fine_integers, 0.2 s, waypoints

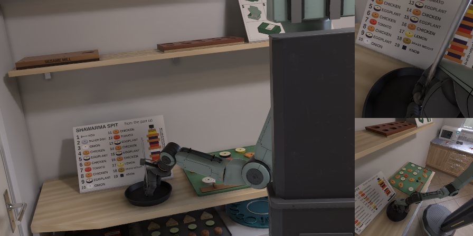R 358 579 893, -11 35 -93, 95 31 0, 7, tips 23 38 127, 25 74 131, 8 54 76, -13 52 68. Base. Camera -1034 226 1617, 95 13 -28, 11 -99 -9
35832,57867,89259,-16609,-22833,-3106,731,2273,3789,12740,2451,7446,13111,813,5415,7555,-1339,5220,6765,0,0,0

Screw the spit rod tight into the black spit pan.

35881,57394,89131,-18479,-21593,-3334,0,2511,4830,12315,2651,5946,12111,813,5334,7603,-1338,5229,6767,-19,-3,0
